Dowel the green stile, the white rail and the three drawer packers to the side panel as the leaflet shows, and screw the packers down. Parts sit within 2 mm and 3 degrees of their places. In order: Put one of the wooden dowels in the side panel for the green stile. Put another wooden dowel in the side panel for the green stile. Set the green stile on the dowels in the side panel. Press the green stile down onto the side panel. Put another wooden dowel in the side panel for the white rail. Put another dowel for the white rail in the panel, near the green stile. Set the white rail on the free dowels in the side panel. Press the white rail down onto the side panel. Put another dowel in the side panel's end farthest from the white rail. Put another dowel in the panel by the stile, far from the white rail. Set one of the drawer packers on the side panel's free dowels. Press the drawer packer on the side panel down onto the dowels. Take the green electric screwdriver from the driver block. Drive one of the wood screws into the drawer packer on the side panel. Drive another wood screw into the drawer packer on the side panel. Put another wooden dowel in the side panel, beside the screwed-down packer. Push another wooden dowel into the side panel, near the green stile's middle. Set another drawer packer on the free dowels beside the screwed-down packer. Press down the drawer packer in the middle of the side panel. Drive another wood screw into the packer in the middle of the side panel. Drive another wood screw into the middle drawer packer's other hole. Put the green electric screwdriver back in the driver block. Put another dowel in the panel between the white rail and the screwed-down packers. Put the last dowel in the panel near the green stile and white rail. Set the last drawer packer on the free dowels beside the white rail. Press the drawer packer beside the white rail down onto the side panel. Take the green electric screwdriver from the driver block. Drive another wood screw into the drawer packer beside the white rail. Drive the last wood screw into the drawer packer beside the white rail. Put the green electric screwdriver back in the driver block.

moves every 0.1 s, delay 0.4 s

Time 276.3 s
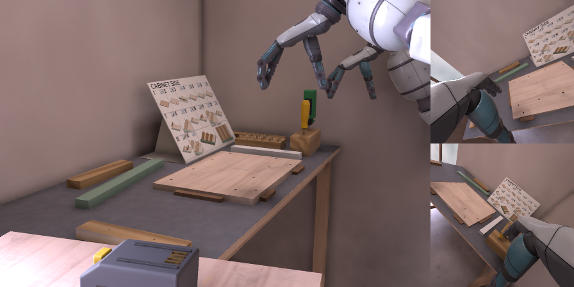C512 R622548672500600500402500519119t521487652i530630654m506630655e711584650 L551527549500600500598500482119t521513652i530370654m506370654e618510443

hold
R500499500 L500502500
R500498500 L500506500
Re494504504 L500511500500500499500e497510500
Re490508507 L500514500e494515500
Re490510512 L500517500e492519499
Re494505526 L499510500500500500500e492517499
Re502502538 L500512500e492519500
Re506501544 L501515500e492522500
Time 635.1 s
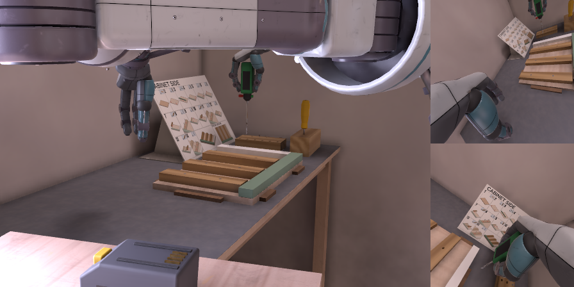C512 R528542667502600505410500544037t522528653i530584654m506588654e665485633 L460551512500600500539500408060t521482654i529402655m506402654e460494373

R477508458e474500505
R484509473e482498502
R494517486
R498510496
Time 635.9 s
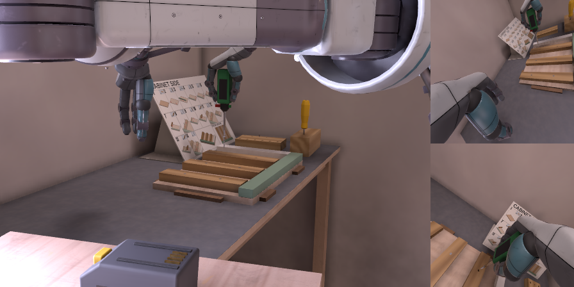C512 R509546633502600505410500544037t522528653i530584654m506588654e647482637 L460550512500600500539500408060t521482654i529402655m506402654e460493373

hold
R501499500
hold
R501498500
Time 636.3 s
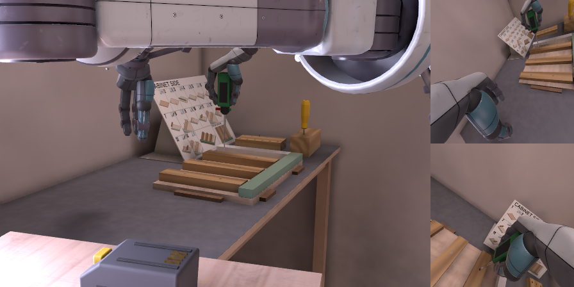C512 R509548633502600504410500544037t522528653i530584654m506588654e646483637 L460551512500600500539500408060t521482654i529402655m506402654e460493373

hold
hold
hold
R500503499t501534490i500478493
R499506499500500499500
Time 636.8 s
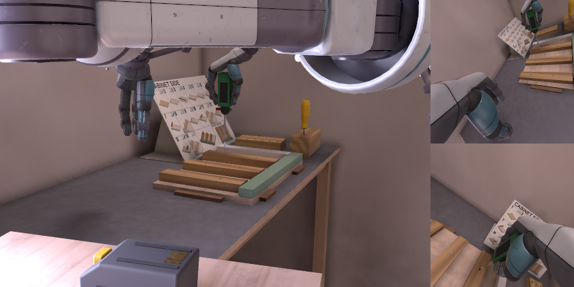C512 R510548633502600504410500544037t522528653i530584654m506588654e647483637 L460551512500600500539500408060t521482654i529402655m506402654e460493373

R499508499
R500506499
R501505499
R501503500
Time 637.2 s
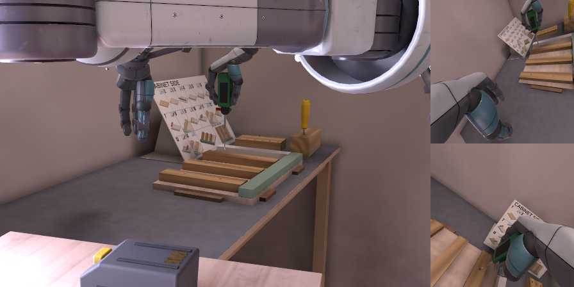C512 R510548633502600504410500544037t522528653i530584654m506588654e647483637 L460550512500600500539500408060t521482654i529402655m506402654e460493373

R500501500
hold
hold
hold
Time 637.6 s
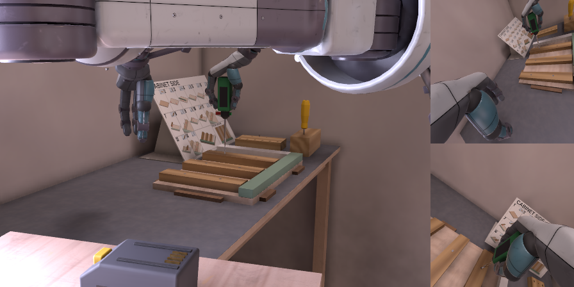C512 R509551633503600504410501544037t522528653i530584654m506588654e646485637 L460551512500600500539500408060t521482654i529402655m506402654e460493373

hold
hold
hold
R499498499
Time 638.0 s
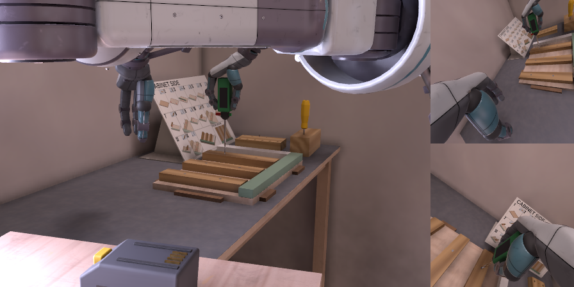C512 R509552633503600504410501544037t522528653i530584654m506588654e646485637 L460551512500600500539500408060t521482654i529402655m506402654e460493373

hold
hold
hold
R501505500
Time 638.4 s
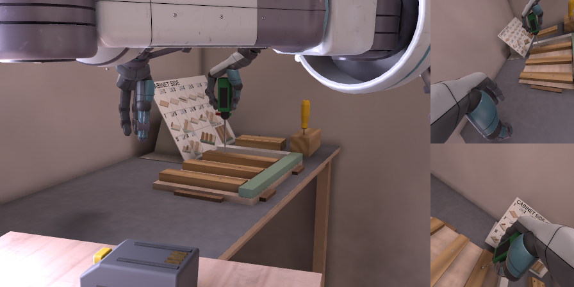C512 R509552633503600504410500544037t522528653i530584654m506588654e646485637 L460551512500600500539500408060t521482654i529402655m506402654e460493373

R501512500
R500516500
R500515500e499504501
R500513500e500502501
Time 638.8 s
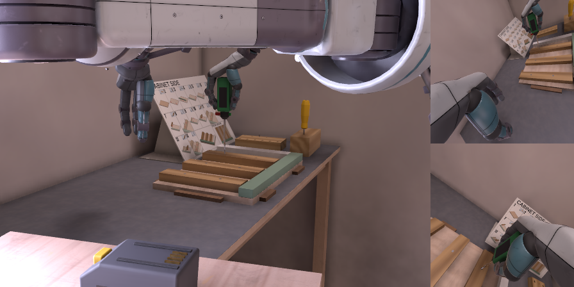C512 R509551632502600504410500544037t522528653i530584654m506588654e646485637 L460551512500600500539500408060t521482654i529402655m506402654e460493373

R501511500
R501512500
Rt504534490
R501512502
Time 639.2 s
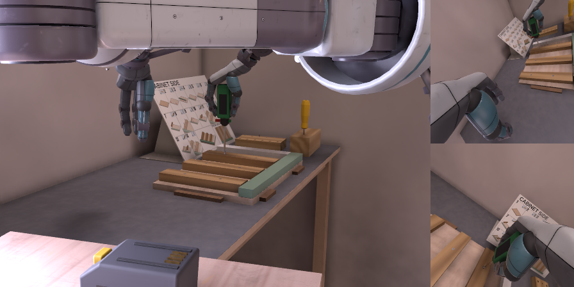C512 R509557633502600504410500544037t521528653i530583654m506588654e645487638 L460551512500600500539500408060t521482654i529402655m506402654e460494373

R501512502
hold
R501513501
hold
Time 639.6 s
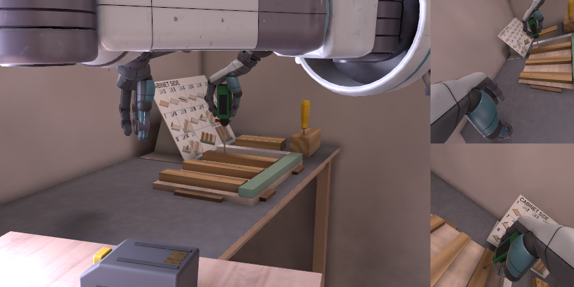C512 R509557632502600505410500544037t520529653i530583654m506589654e645487638 L460550511500600500539500408060t521482654i529402655m506402654e460494373

hold
R502513502
hold
R502513502
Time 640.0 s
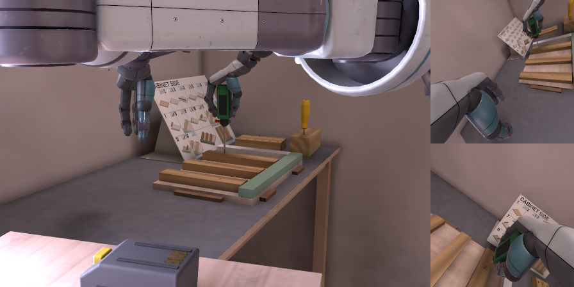C512 R509558632502600505410500544037t520529653i530583654m506589654e645487638 L460550511500600500539500408060t521482654i529402655m506402654e460494373

hold
R501513502
hold
R501513501
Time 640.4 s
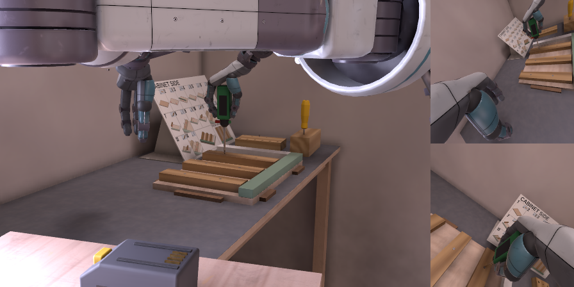C512 R509558632502600505410500543037t520529653i530583654m506589654e645487638 L460550512500600500539500408060t521482654i529402655m506402654e460494373

hold
R502513501
R502513502
hold
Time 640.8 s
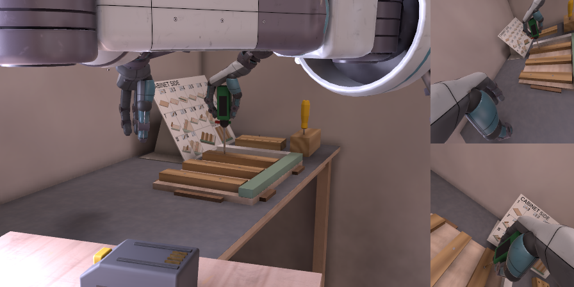C512 R509558632502600504410500543037t520529653i530583654m506589654e645487638 L460550512500600500539500408060t521482654i529402655m506402654e460494373

R501513502
R501513501
R501513501
hold
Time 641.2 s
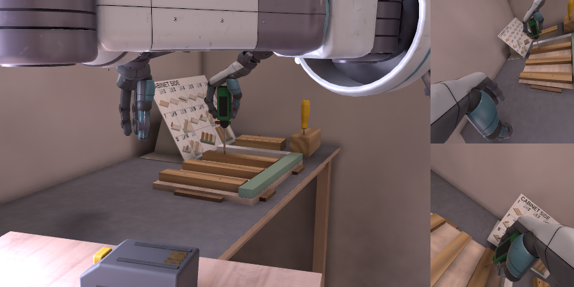C512 R509559632502600505410500543037t519529653i530583654m506590654e645488638 L460550512500600500539500408060t521482654i529402655m506402654e460494373

R502513502
R502513501
R502514501
hold
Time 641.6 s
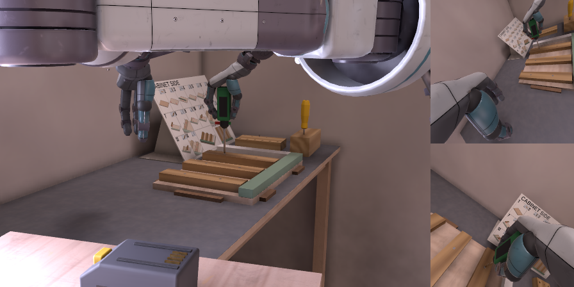C512 R509559632502600505410500543038t518529653i531583654m506590654e645488638 L460550512500600500539500408060t521482654i529402655m506402654e460494373

hold
R501514502
hold
hold
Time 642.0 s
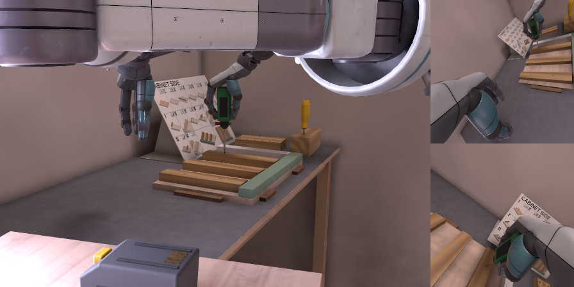C512 R509560632502600505410500543038t518529652i531583654m506590654e645488638 L460550512500600500539500408060t521482654i529402655m506402654e460494373

R502514501
hold
hold
hold
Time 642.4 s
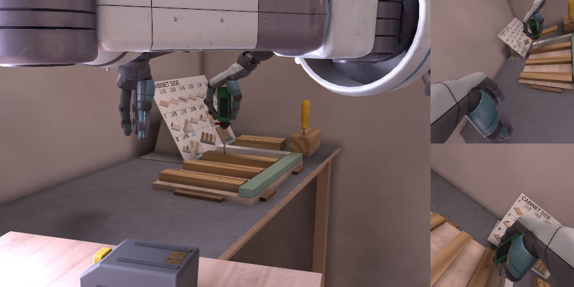C512 R509560632502600505410500543038t516529652i531583654m507591654e645488638 L460550511500600500539500408060t521482654i529402655m506402654e460494373

hold
hold
hold
hold
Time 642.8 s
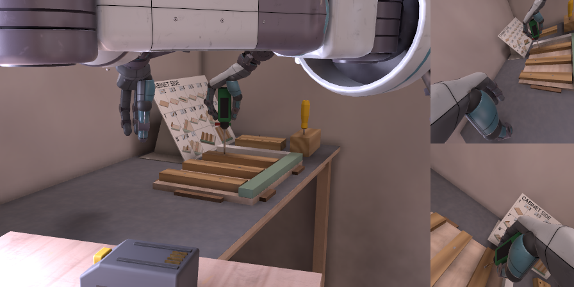C512 R509560632502600505409500542038t513528652i531581654m507591654e645488638 L460550511500600500539500408060t521482654i529402655m506402654e460494373

R502508502
R502502502
R501498501
R500493500t508535490m500486497
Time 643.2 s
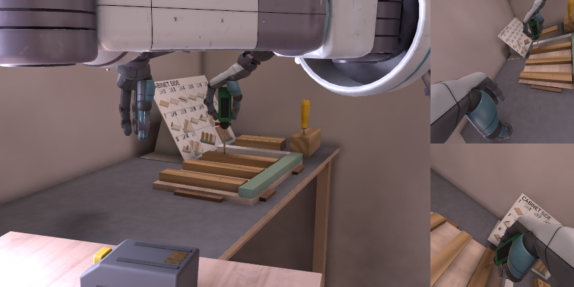C512 R509560632502600505409499542038t512528652i531581654m507591654e645488638 L460550512500600500539500408060t521482654i529402655m506402654e460494373

R500485500e499490499
R502477503t503535489i499479493m500489496
R510477522
R520485543
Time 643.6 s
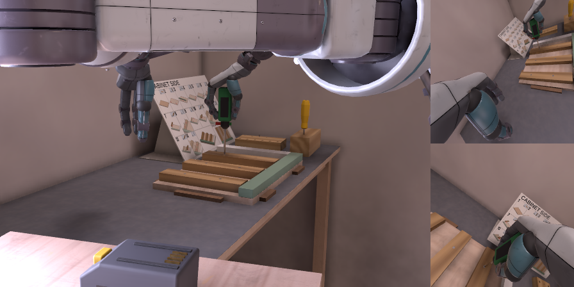C512 R509559633502600504410500543038t518527653i531582654m506589654e645488638 L460550512500600500539500408060t521482654i529402655m506402654e460494373

R527492559t502535489e530501495
R529497564500500501500e527502495
R529500564501500501500e524503495
R528499562e518505496
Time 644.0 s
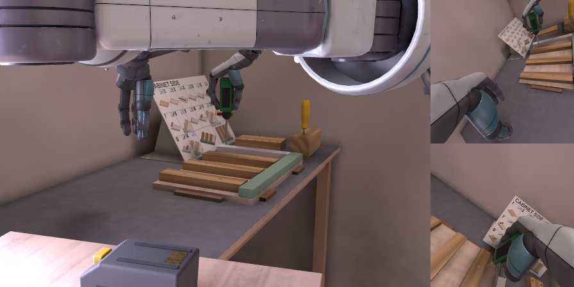C512 R512552638503600504410500544038t518527653i530582654m506589654e647485637 L460550512500600500539500408060t521482654i529402655m506402654e460494373

R527497561t502534490m500487497e515501496
R527501561501501500500e511503497
R527500563e505504499
R528500563502500500500e504505499
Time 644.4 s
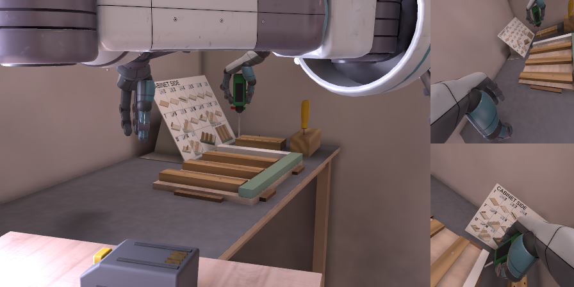C512 R524550665502600505410500544038t516528653i530582654m506590654e659486635 L460550512500600500539500408060t521482654i529402655m506402654e460494373

R528501562e498504501
R527500559t502534490e496504501
R520507543e494505502
R511514525e497506500
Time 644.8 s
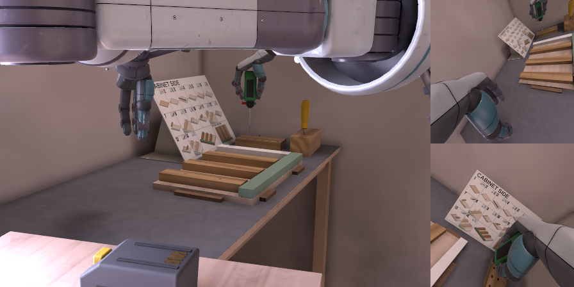C512 R535550690502600505410499544038t515528652i530582654m506590655e663487634 L460550512500600500539500408060t521482654i529402655m506402654e460494373

R503515510e498506500
R500509503e499502500
R500507499501500500500
hold
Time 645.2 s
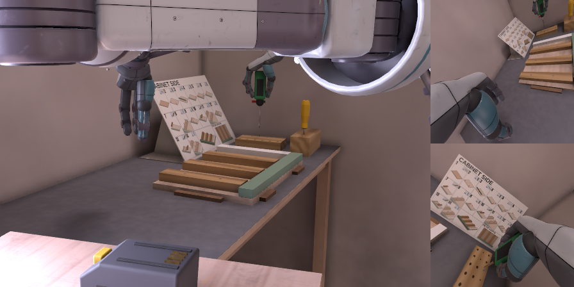C512 R545553712502600506410499544038t513528652i530582654m506590655e662489635 L460550512500600500539500408060t521482654i529402655m506402654e460494373

Rt502533490m501486495
hold
hold
hold
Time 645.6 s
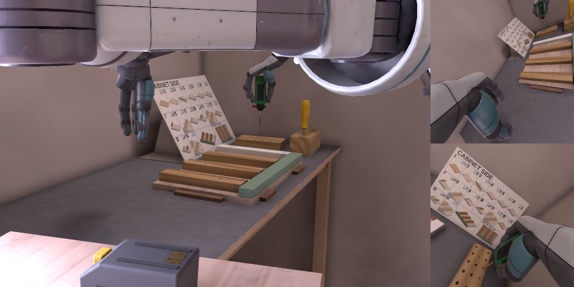C512 R545557713502600507410498544038t513528652i530582654m506590655e661491635 L460550512500600500539500408060t521482654i529402655m506402654e460494373

hold
hold
hold
R500503500500500501500
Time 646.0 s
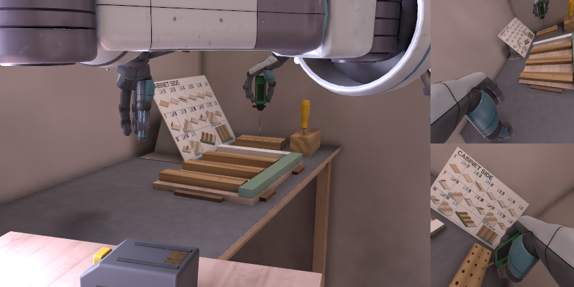C512 R545557713502600507410498544037t511528652i530581654m508591655e661491635 L460550512500600500539500408060t521482654i529402655m506402654e460494373

R500506500
R501506500
R500503500
R500504500
R500505499
R500507499
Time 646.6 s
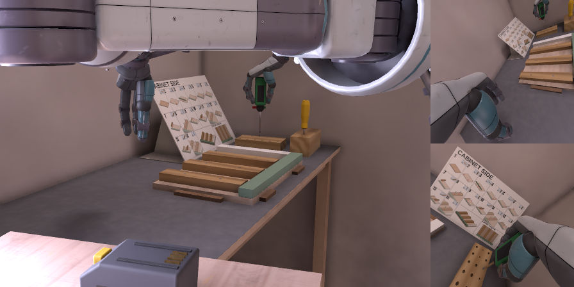C512 R545558713501600507410498544037t511528652i530581654m508591655e661492635 L460551512500600500539500408060t521482654i529402655m506402654e460494373

R501508500
R501508501499500500500
Rt506532491m499485496
hold
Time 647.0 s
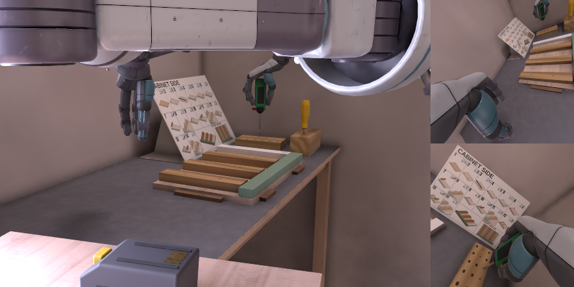C512 R545559713500600507410497544037t511529652i530581654m508591655e661492635 L460550512500600500539500408060t521482654i529402655m506402654e460494373

hold
R501500500
R501494500t508533491i499481494
R500485500
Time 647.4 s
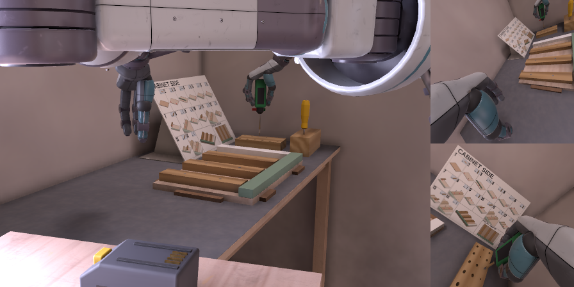C512 R545560713500600507410497544037t510528652i530581654m508591655e661493635 L460551512500600500539500408060t521482654i529402655m506402654e460494373

R500475500
R500471499e501488499
R500472499
R500481499
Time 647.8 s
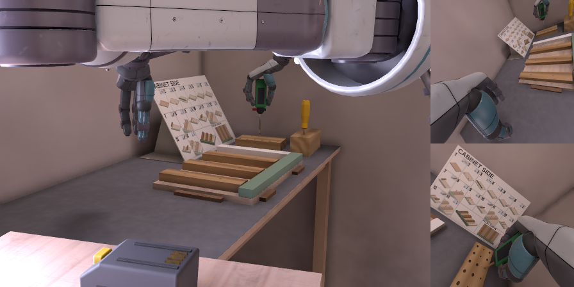C512 R545560713500600506410498544038t511528652i530581654m507591655e661493635 L460551512500600500539500408060t521482654i529402655m506402654e460494373

R500494500
hold
hold
R500488494
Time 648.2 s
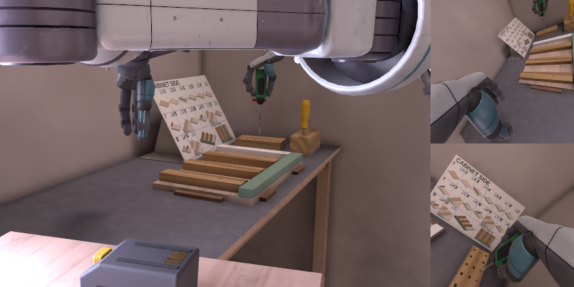C512 R545549713500600507410497544038t512528652i530581654m507591655e662489635 L460550512500600500539500408060t521482654i529402655m506402654e460494373

R498478484
R495479462
R493490443
R492497432e524496492
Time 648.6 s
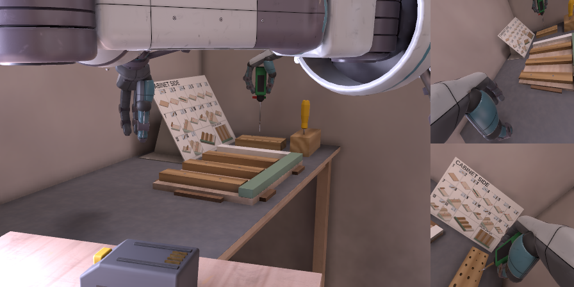C512 R545548714500600506410498544038t512528652i530581654m507591655e661489635 L460551512500600500539500408060t521482654i529402655m506402654e460494373

R492498431499500500500e519495493
R492499431
R492499431
R492501431
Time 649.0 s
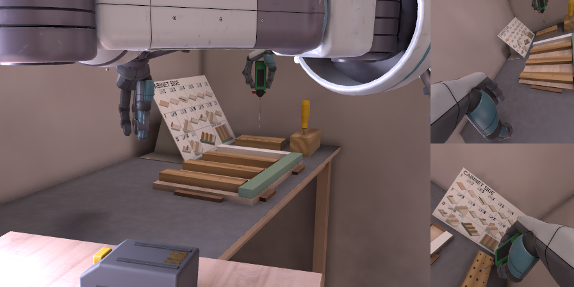C512 R543542700500600507410497544038t512528652i530581654m507591655e668487633 L460551512500600500539500408060t521482654i529402655m506402654e460494373

R491499431e505497498
R491499431
R491498431t504533491i500480493
R492500431
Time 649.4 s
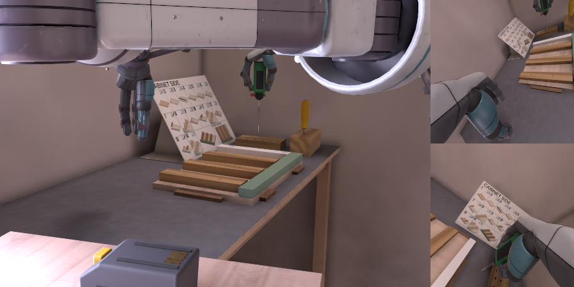C512 R540541671500600507410497544038t512528652i530581654m507591655e675486630 L460551512500600500539500408060t521482654i529402655m506402654e460494373

R492500435e488496505
R494507450e488497505
R496513468e489500504
R498513485e493500502
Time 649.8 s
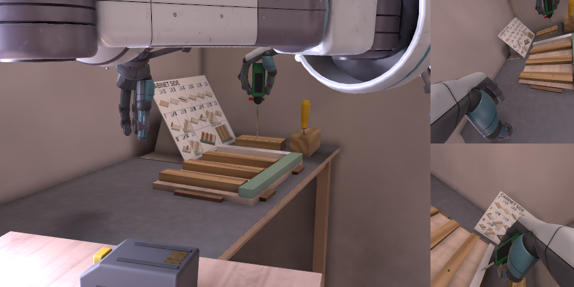C512 R536541642500600507410497544038t512528652i530581654m507591655e676486630 L460551512500600500539500408060t521482654i529402655m506402654e460493373

R500513494e496502501
R500507499499500500500
R500501500
hold
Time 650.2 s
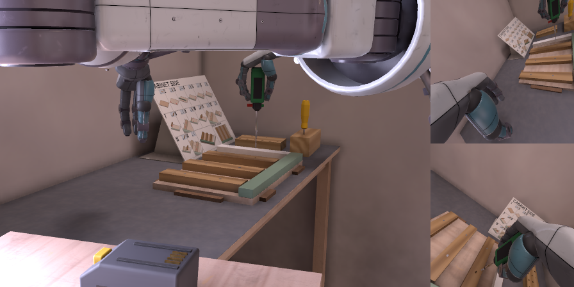C512 R534544621499600507410496544038t511528652i531581654m507591655e671485631 L460550512500600500539500408060t521482654i529402655m506402654e460494373

hold
R500502500
R501506500
R501508499
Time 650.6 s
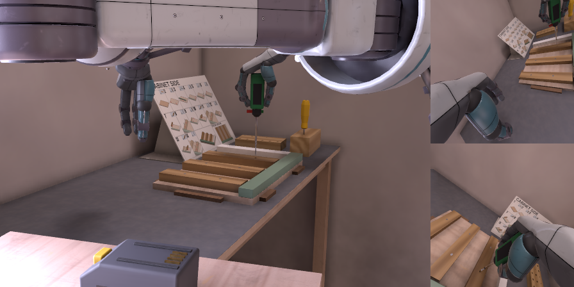C512 R533548620500600505410497544038t511528652i531581654m507591655e670486632 L460551512500600500539500408060t521482654i529402655m506402654e460493373

R500506500501500500500
R500504500
R500503500
hold
